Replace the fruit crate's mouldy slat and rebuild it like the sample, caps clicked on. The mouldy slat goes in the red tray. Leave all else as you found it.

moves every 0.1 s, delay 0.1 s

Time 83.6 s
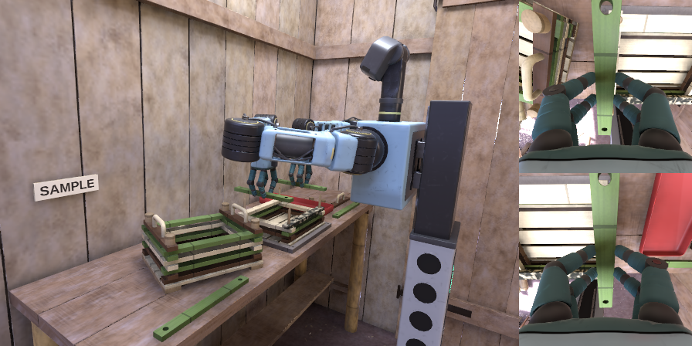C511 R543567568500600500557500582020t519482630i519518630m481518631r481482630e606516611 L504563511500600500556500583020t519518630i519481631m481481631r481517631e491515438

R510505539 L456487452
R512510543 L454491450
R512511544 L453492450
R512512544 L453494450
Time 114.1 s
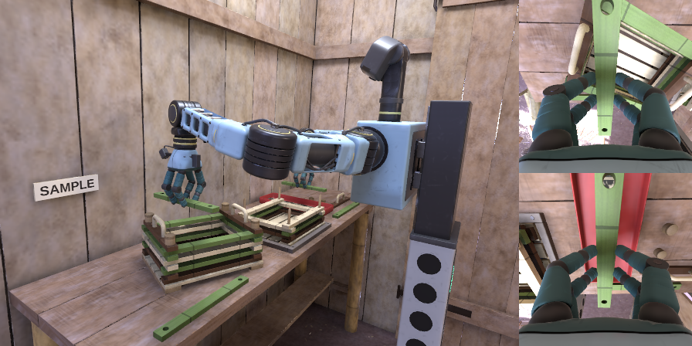C511 R552577608500600501557499582020t519483631i519519631m481518631r481482630e629524614 L455557461498600499556501583020t518518630i519482630m481482631r481518631e505517405

R489484451 L552504551
R489485450499499500500 L552504552
R489485451 L552504552
R489485451e470493497 L552504552e483495530
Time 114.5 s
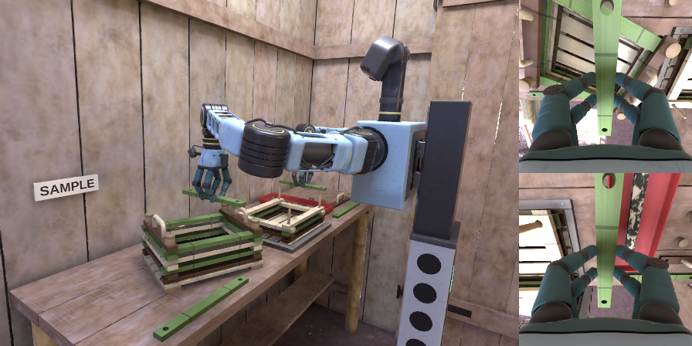C511 R549572592500600501557499582020t519483631i519519631m481518631r481482630e622523614 L471558477499600499556501583020t518518630i519482630m481482631r481518631e502517409

R489485451 L553504552e482493535
R490487452 L553504551e482493540
R491491457 L552504551e483492544
R493497464 L552505551
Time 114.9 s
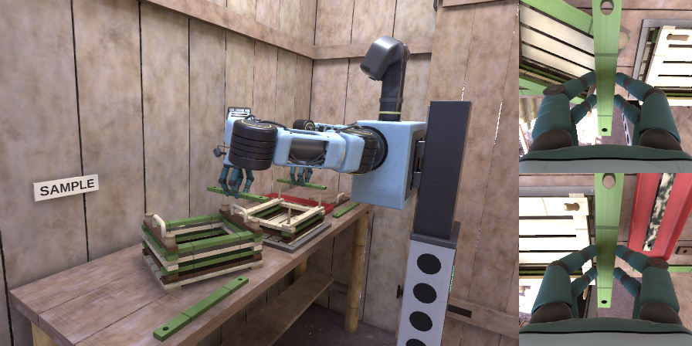C511 R545568576500600501557499582020t519483631i519519631m481518631r481482630e611521612 L487560494499600499556501583020t518518630i519482630m481482631r481518631e497515419

R495503474 L549510549
R497507483 L545515544
R499507490 L535521533
R500504495 L524523522
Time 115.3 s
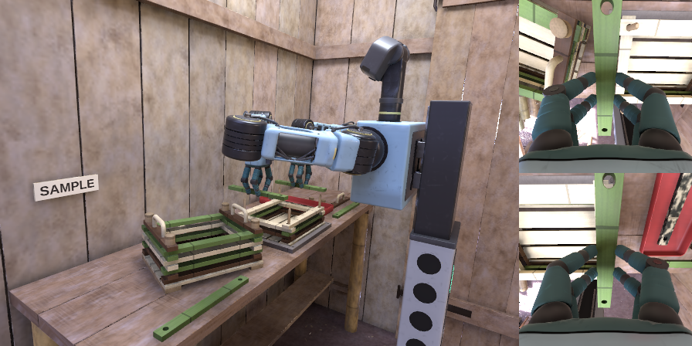C511 R542568566500600500557500582020t519483631i519519631m481518631r481482630e604521610 L502562510499600499556501583020t518518630i519482630m481482631r481518631e492513435

L514518512
hold
hold
L502501500
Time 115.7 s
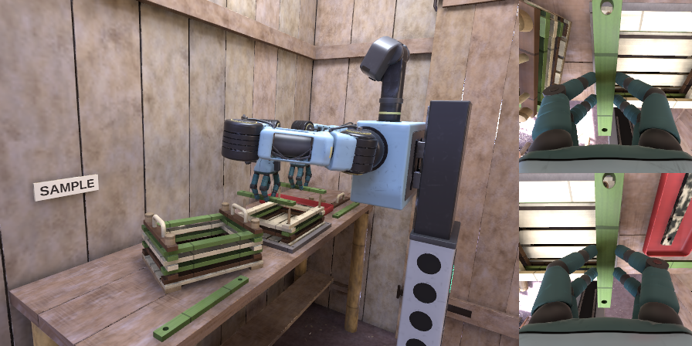C511 R542569565500600500557500582020t519483631i519519631m481518631r481482630e603521610 L508568516499600499556501583020t518518630i519482630m481482631r481518631e491515441

hold
hold
R501503499500498500500 L501503500
R500507499500496500500 L501506500
R500514499 L501509500
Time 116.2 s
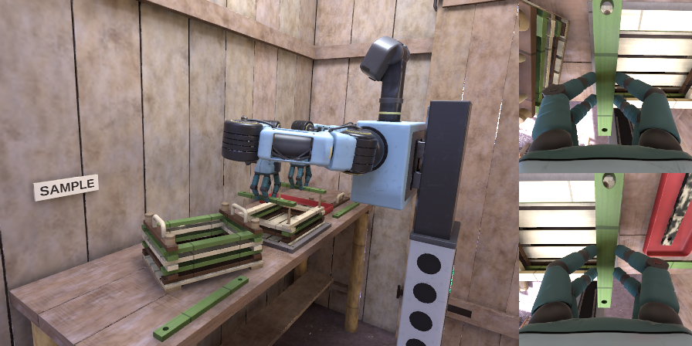C511 R542569565500600500556500583020t519483631i519519631m481518631r481482630e604522610 L508569516500600500556500583020t518518630i519482630m481482631r481518631e491515442

R500519499 L501511499501500500500
R501525499 L501516499
R501529499 L501521499
R501527500 L501525499
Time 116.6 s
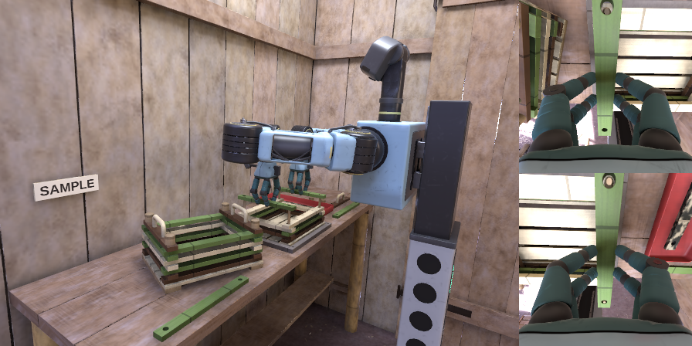C511 R542575565500600500554500584020t519483631i519519631m481518631r481482630e603524610 L508573516500600500556500583020t518518630i519482630m481482631r481518631e491517441

R501522500 L500527500
R501514500 L500523500
L501518500
L501510499
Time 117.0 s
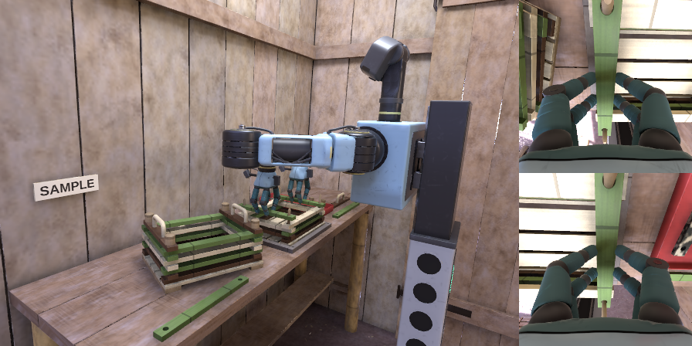C511 R542583565500600500554500584020t519483631i519519631m481518631r481482630e604527610 L508581516500600500556500583020t518518630i519482630m481482631r481518631e491521441

L501505500
hold
hold
hold
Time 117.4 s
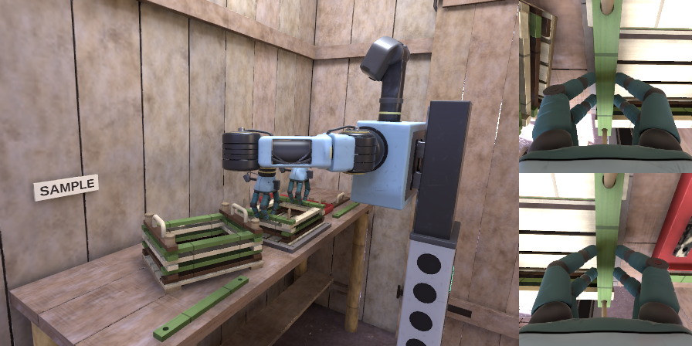C511 R542584565500600500554500584020t519483631i519519631m481518631r481482630e604528610 L508584516500600501556500583020t518518630i519482630m481482631r481518631e491522442

R501500499t500512496i500481493m500482493r500518493 L500500499t501489497i499517494m499518493r499481492
R501501499t500504499i500493498m500494498r500506498 Lt500496499i500506498m500506498r500493498
Rt500499500i500501500m500501500r500499500 L500501499t500501500i500499500m500499500r500501500
R501500500t500497500i500503500m500503500r500497500 L500499500t500503500i500497500m500497500r500503500
R501493500t500495500i500505500m500505500r500495500 L501492500t500505500i500496500m500496500r500505500
R501484501500501500500t500491500i500508500m500508500r500491500 L500482499500499500500t500507500i500493500m500493500r500508500
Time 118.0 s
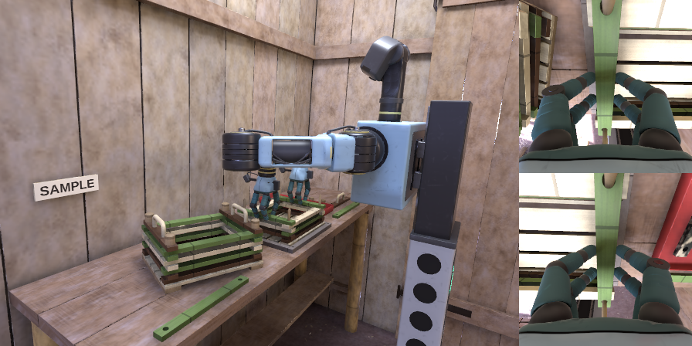C511 R542584565500600500554500584025t519480631i519522631m481521631r481479631e604528610 L508584516500600501556500583025t519521631i519479631m481479631r481520631e491522441

R505473503500507500500i500505500m500506500r500494500 L499469492500494500500r500506500
R512469506500513500500t500496500i500502500r500497500 L496459484500488500500m500496500
R520471512500519500500 L491455470499482500500m500499500e505481469
R526476517500521500500 L487454460499479500500e509481460
